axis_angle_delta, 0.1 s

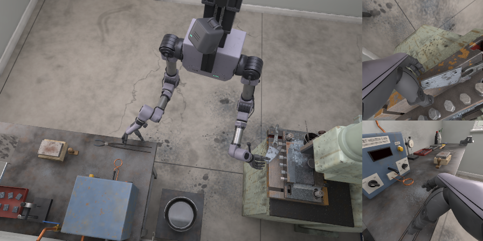R 498 -313 978, 55 28 -79, 44 -90 -2, 96, tips 15 -12 123, 26 105 124, 5 106 125, -16 106 122, -40 102 103. L 311 527 855, -21 97 -9, -2 9 100, 65, tips 15 -5 124, 24 -87 126, 5 -85 125, -14 -86 122, -36 -83 109. Base. Camera 868 79 2459, -38 -10 -92, -31 95 2

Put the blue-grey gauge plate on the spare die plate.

right position: 0.0 0.0 0.0
left position: -0.4 0.0 0.3; rotation: 0.97 0.24 -0.11 4.5; gripper: 5.7; thumb: 0.0 -0.5 0.0; index: 0.0 0.5 0.0; middle: 0.0 0.4 0.0; ring: 0.0 0.5 0.0; little: 0.0 0.1 0.0
